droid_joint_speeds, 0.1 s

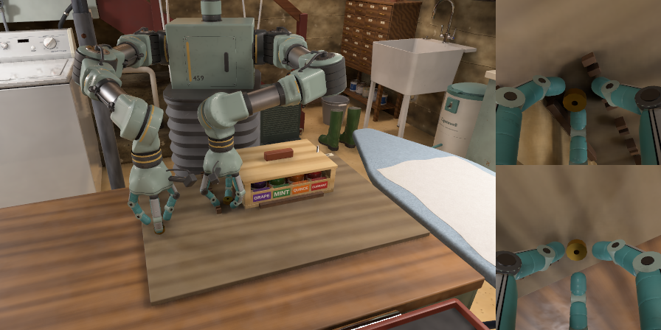R joints 95 8 -110 55 -102 92 -123, 625 -68 52, 0 0 -100, 77 -64 0, 34, tips 0 -25 147, 22 12 147, -22 13 146. L joints 91 21 -102 94 -119 95 -23, 505 76 29, 0 3 -100, 39 -92 -3, 32, tips 0 24 147, 21 -12 147, -21 -12 147. Torso joints 381. Base. Camera 1283 168 549, -88 -4 -47, -4 100 -1

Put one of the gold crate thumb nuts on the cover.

[0.00, 0.00, 0.00, -0.01, 0.00, 0.00, 0.00, 0.76, 0.000, 0.000, 0.000, 0.000, 0.000, 0.000, 0.000, 0.000, 0.000, -0.03, 0.04, 0.05, 0.01, 0.02, -0.06, 0.00, 0.86, 0.000, 0.063, -0.011, 0.034, -0.016, -0.020, -0.033, -0.015, -0.020, 0.000, 0.000, 0.000, 0.00]
